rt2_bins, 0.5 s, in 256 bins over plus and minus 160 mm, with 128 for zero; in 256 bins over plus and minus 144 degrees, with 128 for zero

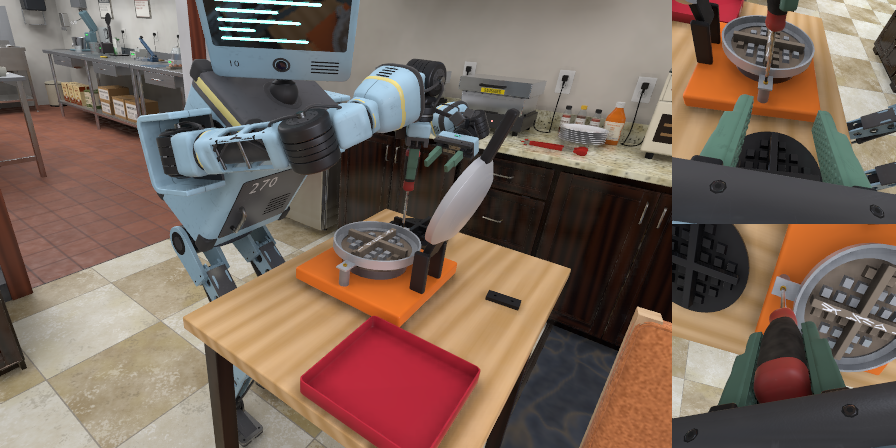R 464 84 234, -2 1 -100, 53 -84 -2, 29. L 456 262 212, -8 -92 -39, -100 9 -1, 50. Base. Camera 877 -756 520, -54 73 -42, 79 61 5

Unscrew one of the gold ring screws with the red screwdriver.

0 127 128 131 128 128 100 254 128 128 128 128 128 128 140 128 128 128
